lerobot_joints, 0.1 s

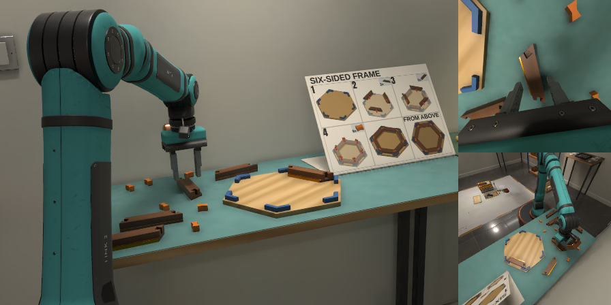R joints 15 10 99 0 70 -30, 726 -179 50, 0 0 -100, -26 97 0, 50. Camera -580 -197 455, 96 -7 -26, -9 -99 -6
{"j1.pos": 15.1, "j2.pos": 10.5, "j3.pos": 98.9, "j4.pos": 0.0, "j5.pos": 70.1, "j6.pos": -30.0, "grip.pos": 45}

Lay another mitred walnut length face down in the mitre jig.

{"j1.pos": 15.1, "j2.pos": 11.2, "j3.pos": 100.5, "j4.pos": 0.1, "j5.pos": 67.9, "j6.pos": -30.1, "grip.pos": 45}
